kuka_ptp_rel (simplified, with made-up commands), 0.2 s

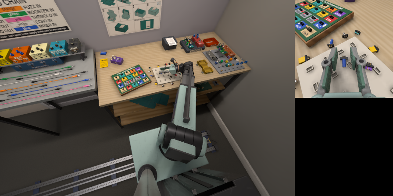R joints 34 75 106 50 65 -86 76, 652 -158 57, 48 77 -42, 85 -53 0, 28. Torso joints 687. Base. Camera 18 152 790, 47 -13 -87, -27 -96 0

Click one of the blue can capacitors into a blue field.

PTP_REL {A1 -0.07, A2 -1.15, A3 1.7, A4 1.9, A5 0.26, A6 0.30, A7 -1.63}
